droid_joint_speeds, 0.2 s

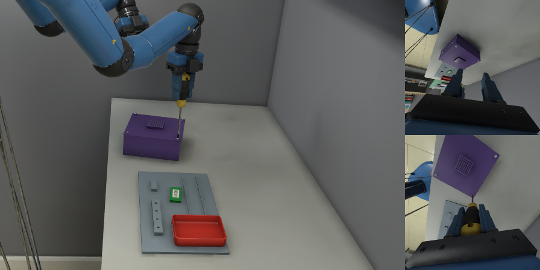R joints -27 36 71 0 -107 110, 576 34 216, 0 0 -100, 99 12 0, 31. L joints 27 32 76 39 -113 -101, 586 331 250, 13 -59 -80, 99 8 11, 44. Torso joints 842. Base. Camera -184 -1237 735, 51 76 -40, 85 -51 11

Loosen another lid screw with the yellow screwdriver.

[-0.01, -0.02, 0.03, -0.02, -0.01, -2.14, 1.00, 0.00, 0.00, -0.01, 0.00, 0.00, 0.00, 0.53, 0.000, 0.000, 0.000, 0.00]
